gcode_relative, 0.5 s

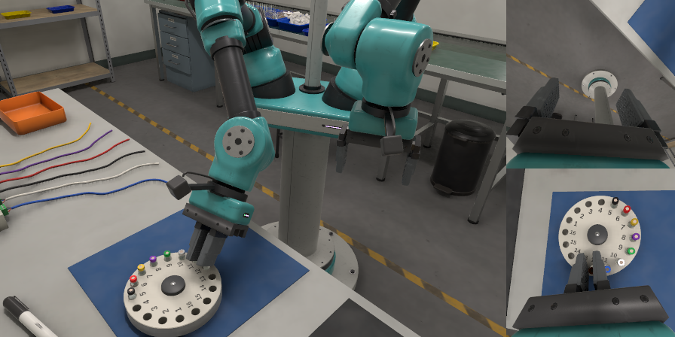R 840 28 53, 62 -14 -77, -22 -98 0, 11. L 654 257 162, 0 0 -100, 0 -100 0, 94. Camera 1232 265 500, -79 -30 -53, -36 93 0

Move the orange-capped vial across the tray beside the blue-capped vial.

T1 G91 G1 X0.0 Y0.1 Z-5.8 A0.0 B0.0 C0.0 S8.0
